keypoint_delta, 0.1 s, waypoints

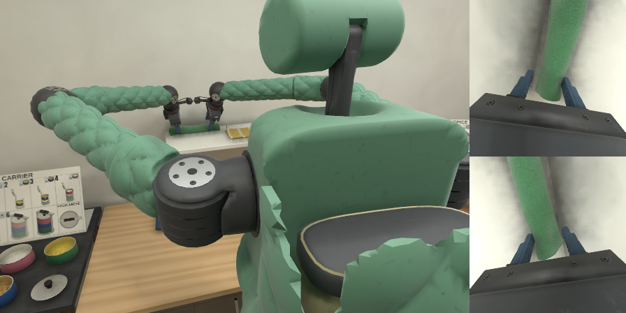R -139 426 1383, -31 82 48, -21 -55 81, 56. L -285 426 1345, 3 82 57, 21 55 -81, 57. Base. Camera 850, -1 41 91, 100 2 0

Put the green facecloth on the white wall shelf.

R501506498495494518497484512 L500506499497494518498485511 B500500500
